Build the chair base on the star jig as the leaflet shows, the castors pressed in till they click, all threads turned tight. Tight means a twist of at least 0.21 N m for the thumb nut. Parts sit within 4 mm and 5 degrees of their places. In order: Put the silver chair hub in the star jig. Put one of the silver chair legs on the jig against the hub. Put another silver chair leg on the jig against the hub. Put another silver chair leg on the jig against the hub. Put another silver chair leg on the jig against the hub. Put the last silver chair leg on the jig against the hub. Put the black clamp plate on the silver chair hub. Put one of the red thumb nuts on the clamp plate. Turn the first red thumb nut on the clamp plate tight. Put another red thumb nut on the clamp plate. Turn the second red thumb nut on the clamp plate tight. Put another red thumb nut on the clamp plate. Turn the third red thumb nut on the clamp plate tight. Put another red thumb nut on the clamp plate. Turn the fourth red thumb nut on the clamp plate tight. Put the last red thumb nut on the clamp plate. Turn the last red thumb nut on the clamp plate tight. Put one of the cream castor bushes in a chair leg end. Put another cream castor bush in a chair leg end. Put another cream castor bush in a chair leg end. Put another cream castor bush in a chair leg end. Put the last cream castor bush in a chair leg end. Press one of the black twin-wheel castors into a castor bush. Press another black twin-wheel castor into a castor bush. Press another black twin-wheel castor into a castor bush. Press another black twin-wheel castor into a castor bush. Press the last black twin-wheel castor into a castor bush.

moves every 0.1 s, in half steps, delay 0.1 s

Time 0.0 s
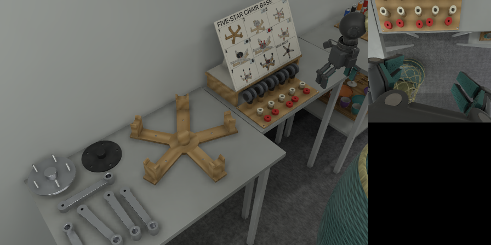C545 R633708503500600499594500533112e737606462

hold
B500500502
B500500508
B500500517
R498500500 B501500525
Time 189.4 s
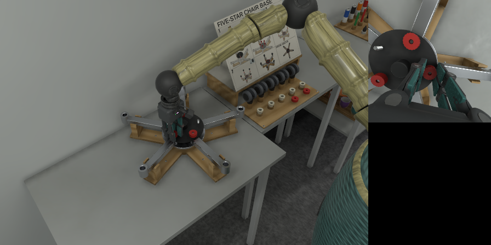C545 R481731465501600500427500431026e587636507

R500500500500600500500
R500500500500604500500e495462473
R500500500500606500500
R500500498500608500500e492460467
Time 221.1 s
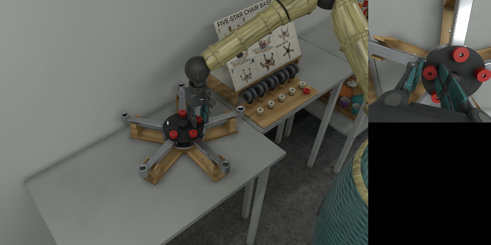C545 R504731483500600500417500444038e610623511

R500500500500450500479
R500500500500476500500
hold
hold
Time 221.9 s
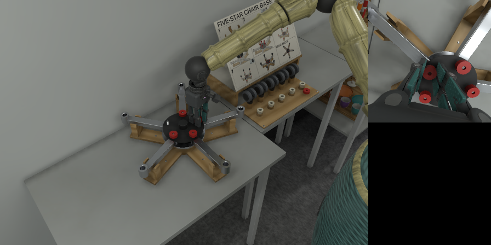C545 R504731483500600500432500426026e611626513

R500500500500506500500
R500500500500532500500
R500500500500562498500
R500500500500588500500e491470477
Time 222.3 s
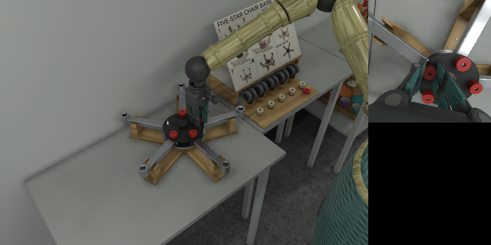C545 R504731483500600500421500439026e611625512

R500500500500602500500
R500500500500608498500
R500500500500608500500e484456462
R500500500500608500500
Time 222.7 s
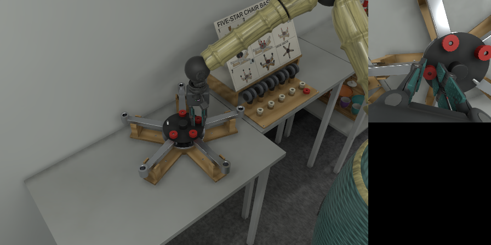C545 R504731483500600500401500512026e608616505

R500500500500608498500e479454455
R500500500500608498500
R500500500500608500500
R500500500500610500500e473454440
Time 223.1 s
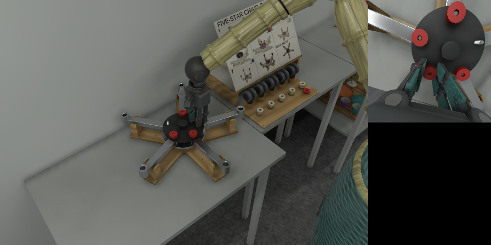C545 R504731483500600500441500581026e604607496

R500500498500608498500
R500500498500608498500
R500500498500608498500e466462430
R500502498500610500500
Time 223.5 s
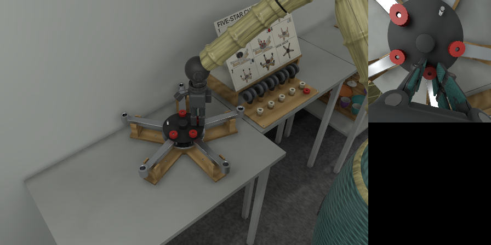C545 R504731483500600500530500595026e596594477

R500502498500608500500
R500502498498608498500
R500502498500608498500e459478425
R500502498500608500500
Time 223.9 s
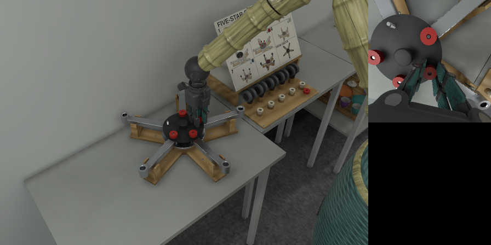C545 R504731483500600500586500551026e589589465

R500502498500608500500
R500502498500608498500
R500502498500608498500
R500502498500608498500
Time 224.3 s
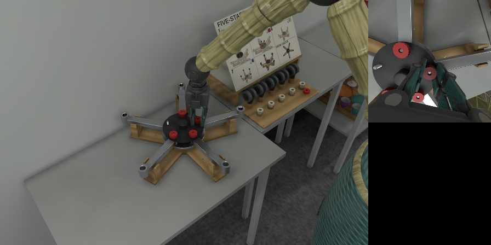C545 R504731483500600499596500472026e580586448

R500502498500606498500e455506422
R500502498500594498500
R500502498500576498500
R500502498500544498500
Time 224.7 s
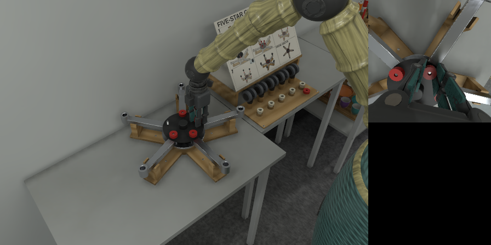C545 R504731483500600500551500414026e571587431

R500502498500514498500
hold
hold
R500502498500498498511
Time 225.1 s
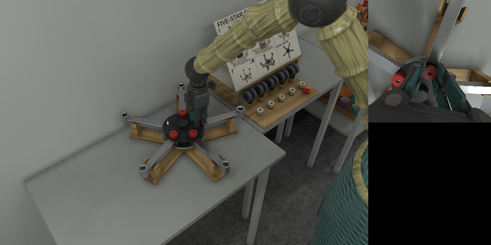C545 R504731483500600500539500408026e569588426

hold
hold
hold
R500500500500478500500
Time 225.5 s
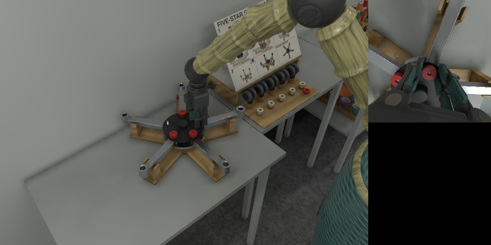C545 R504731483500600500539500408037e568588426

R500500500500444500500
R502500500500416500500e538490567
R502498500500398500500
R500498500500392500500
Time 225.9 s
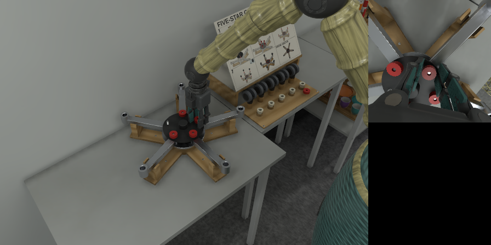C545 R504731483501600500577500437037e573587434

R498498500500390500500
R498500500500390500500
R500500500500390500500e546512588
R502500500498390500500
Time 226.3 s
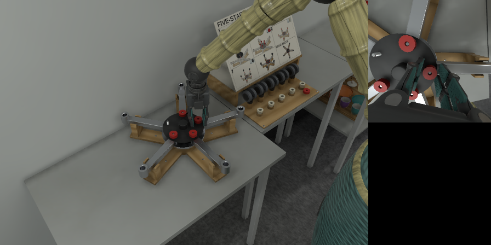C545 R504731483501600500599499516037e582587451

R500500500498390500500
R498500500500392500500
R500498498500390500500e541532579
R500500498500390500500
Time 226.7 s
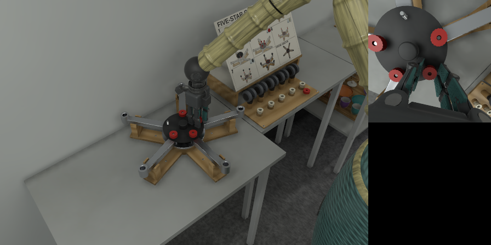C545 R504731483501600500554500584037e591591470

R502500502500390500500
R500500500500390500500e535546577
R500500498500392500500
R500500500500390500500
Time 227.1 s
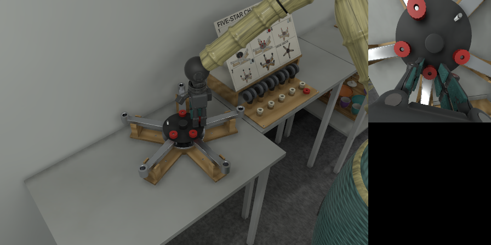C545 R504731483501600500473500596037e600600487

R500500500500390500500e527550562
R500500500498392500500
R500500500498390500500
R500500500500388500500e519550545
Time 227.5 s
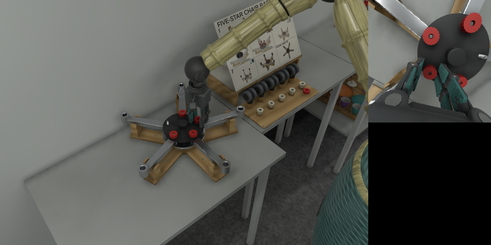C545 R504731483501600499406501534037e607613502

R500500498500390500500
R500500498500392500500
R498500500500394500500e512542534
R500502500500406500500
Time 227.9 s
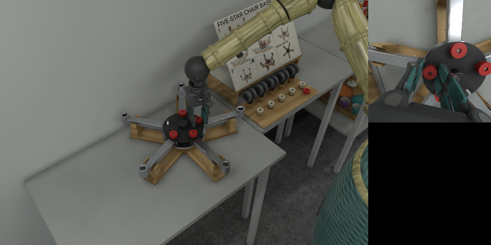C545 R504731483501600500407501462037e609620508

R500500500500434500500
R500498498500462500479
R500500496500484500500
hold
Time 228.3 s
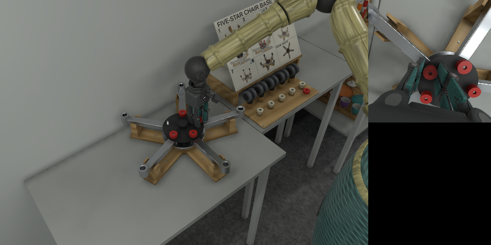C545 R504731483501600500432500427027e611626513

hold
R500500500500516500500e500500500
R500500500500546500500
R500500500500574500500
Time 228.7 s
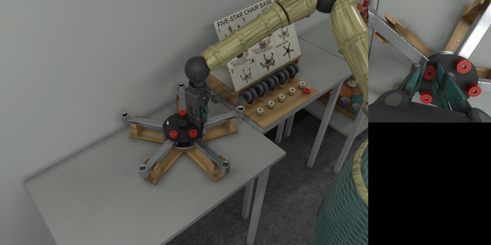C545 R504731483501600500426500433025e611626513

R500500500500596500500e493466477
R500502500500606500500
R500502500500608500500
R500502500500608500500e486456462
